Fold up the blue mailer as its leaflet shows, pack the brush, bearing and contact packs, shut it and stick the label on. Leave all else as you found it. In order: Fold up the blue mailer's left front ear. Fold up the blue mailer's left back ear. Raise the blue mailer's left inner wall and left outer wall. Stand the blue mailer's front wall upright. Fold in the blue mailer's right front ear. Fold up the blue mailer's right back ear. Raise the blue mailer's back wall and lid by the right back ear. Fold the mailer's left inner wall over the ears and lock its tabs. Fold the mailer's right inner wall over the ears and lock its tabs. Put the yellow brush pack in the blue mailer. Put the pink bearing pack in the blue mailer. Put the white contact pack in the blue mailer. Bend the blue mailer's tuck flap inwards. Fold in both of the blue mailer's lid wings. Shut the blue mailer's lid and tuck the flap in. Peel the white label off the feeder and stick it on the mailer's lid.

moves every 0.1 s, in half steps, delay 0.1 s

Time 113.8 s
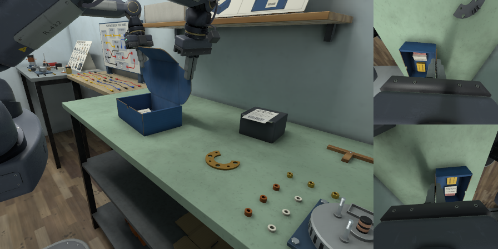C522 R501533428486597522420502440003e468471348 L452533492517597480580498560002e366471484

hold
hold
hold
R486498493500530500500 L489498488500470500500
R473500486500560500500 L480498479500442500500
R466500486500570500500 L478498473498432499500
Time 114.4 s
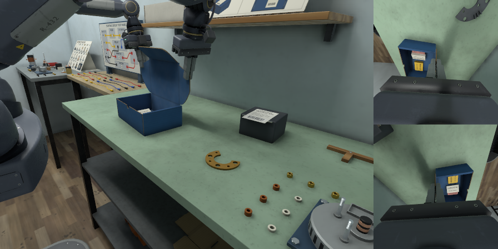C522 R499533427489596524412502453002e467469346 L451533491520596483570498571002e364469483

R465500491500570500500 L481498470498430499500
R465500495500570500500e465460488 L486498467500428500500
R465498498499572502500 L490498464500428500500
R466498504501570503500 L495498465497430501500
R466500508502570501500 L498498464497428501500
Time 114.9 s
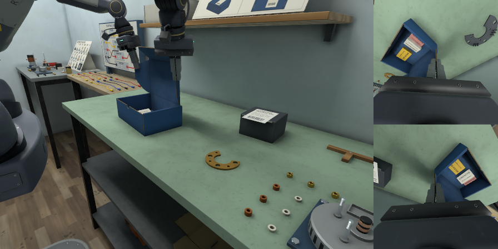C522 R491533426506596527401501517002e457457341 L447533483527596498512498599002e356456474

R466500511500570500500 L502498465498428499500
R468500515502568501500 L505500467498432499500
R471502514506566499500 L507500468501436496500e521484469
R469506513509560494500 L503504468504440491500
R467512502516544484500 L491512470509456480500
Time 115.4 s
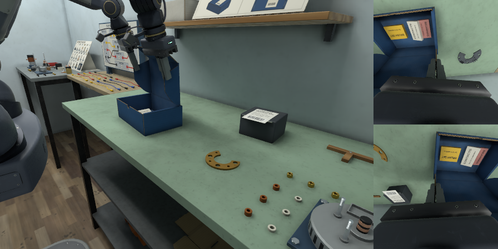C522 R483533429522595520431501572002e447449347 L449533475526595516450499587002e360449463

R468520490524528475500 L483520472517472471500
R472522484524514472500 L477522477519484469500
R477522484520506475500 L479522481518492474500
R480522486517504478500 L481522485516496477500
R482520488515504479500e478492514 L482520488515496479500
